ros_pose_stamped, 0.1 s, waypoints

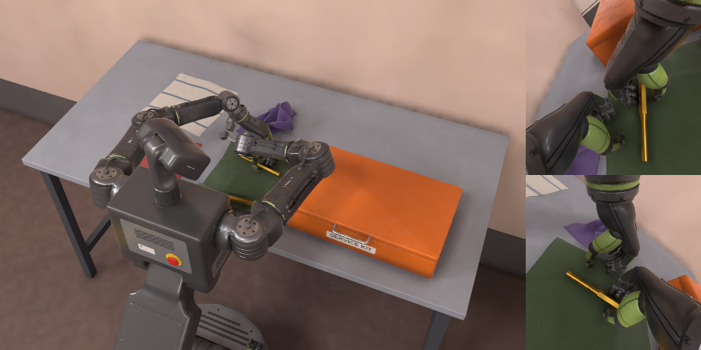R 526 -25 15, 0 1 -100, 98 -18 0, 28, tips 15 25 124, 21 68 126, 4 68 125, -13 69 121, -28 71 110. L 592 20 17, -7 2 -100, -34 94 5, 36, tips 15 -21 125, 21 -72 125, 4 -72 125, -12 -72 121, -28 -75 109. Base. Camera -780 -661 1562, 61 29 -74, 41 -91 -2
right_pose: {position: {x: 0.5264, y: -0.0247, z: 0.0153}, orientation: {x: -0.769, y: -0.639, z: -0.005, w: 0.002}}
right_gripper: {position: 0.0281}
right_thumb: {thumb_x: 0.0150, thumb_y: 0.0250, thumb_z: 0.1245}
right_index: {index_x: 0.0213, index_y: 0.0682, index_z: 0.1257}
right_middle: {middle_x: 0.0038, middle_y: 0.0680, middle_z: 0.1253}
right_ring: {ring_x: -0.0125, ring_y: 0.0686, ring_z: 0.1212}
right_little: {little_x: -0.0277, little_y: 0.0710, little_z: 0.1095}
left_pose: {position: {x: 0.5918, y: 0.0202, z: 0.0168}, orientation: {x: 0.173, y: -0.984, z: -0.018, w: 0.031}}
left_gripper: {position: 0.0357}
left_thumb: {thumb_x: 0.0152, thumb_y: -0.0214, thumb_z: 0.1246}
left_index: {index_x: 0.0212, index_y: -0.0721, index_z: 0.1253}
left_middle: {middle_x: 0.0041, middle_y: -0.0721, middle_z: 0.1253}
left_ring: {ring_x: -0.0122, ring_y: -0.0722, ring_z: 0.1213}
left_little: {little_x: -0.0281, little_y: -0.0748, little_z: 0.1090}
base: {forward: 0.0000, left: 0.0000, turn_left: 0.000}

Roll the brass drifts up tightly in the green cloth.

right_pose: {position: {x: 0.5264, y: -0.0253, z: 0.0123}, orientation: {x: -0.769, y: -0.639, z: -0.004, w: 0.001}}
right_gripper: {position: 0.0160}
right_thumb: {thumb_x: 0.0149, thumb_y: 0.0314, thumb_z: 0.1245}
right_index: {index_x: 0.0213, index_y: 0.0604, index_z: 0.1258}
right_middle: {middle_x: 0.0038, middle_y: 0.0629, middle_z: 0.1253}
right_ring: {ring_x: -0.0125, ring_y: 0.0646, ring_z: 0.1212}
right_little: {little_x: -0.0277, little_y: 0.0660, little_z: 0.1095}
left_pose: {position: {x: 0.5925, y: 0.0201, z: 0.0157}, orientation: {x: 0.180, y: -0.983, z: -0.019, w: 0.032}}
left_gripper: {position: 0.0367}
left_thumb: {thumb_x: 0.0151, thumb_y: -0.0210, thumb_z: 0.1242}
left_index: {index_x: 0.0212, index_y: -0.0723, index_z: 0.1251}
left_middle: {middle_x: 0.0037, middle_y: -0.0722, middle_z: 0.1260}
left_ring: {ring_x: -0.0122, ring_y: -0.0723, ring_z: 0.1212}
left_little: {little_x: -0.0283, little_y: -0.0739, little_z: 0.1093}
base: {forward: 0.0001, left: 0.0000, turn_left: 0.000}
